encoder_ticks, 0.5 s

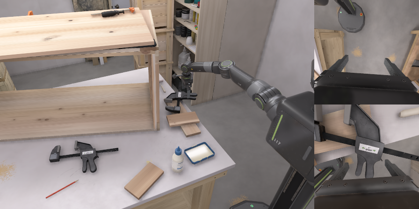R joints -21 86 42 -77 75 -44, 192 -829 989, -3 0 -100, -19 -98 1, 110. L joints 12 146 130 145 -69 25, 310 319 1285, 0 0 -100, 0 100 0, 110. Torso joints 792. Camera 928 413 1998, -30 -73 -62, -92 39 -2
1808,3031,2528,1166,2904,1546,110,2187,3714,3523,3697,1267,2334,110,792

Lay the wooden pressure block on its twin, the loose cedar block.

1776,3103,2785,1142,3006,1806,110,2189,3715,3524,3698,1267,2334,110,792
